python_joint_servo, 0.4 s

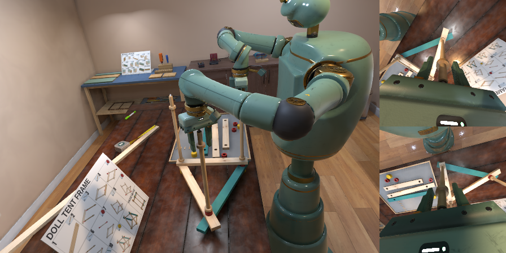R joints 106 11 -90 117 -108 103 -107, 281 11 377, 1 0 -100, 0 100 0, 46. L joints 101 61 -91 103 -124 119 123, 431 326 376, 0 0 -100, 87 50 0, 46. Torso joints 546. Base. Camera 339 1010 825, 15 -87 -48, -99 -11 -12
right.servo_j([1.859, 0.195, -1.579, 2.037, -1.883, 1.806, -1.872])
right.gripper.move(0.046)
left.servo_j([1.764, 1.058, -1.585, 1.800, -2.157, 2.078, 2.140])
left.gripper.move(0.046)
torso.move(0.546)
base.move(0.000, 0.000, 0.000)

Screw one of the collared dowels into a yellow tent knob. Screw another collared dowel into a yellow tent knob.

right.servo_j([1.859, 0.196, -1.579, 2.035, -1.882, 1.807, -1.875])
right.gripper.move(0.006)
left.servo_j([1.763, 1.057, -1.585, 1.798, -2.157, 2.077, 2.139])
left.gripper.move(0.006)
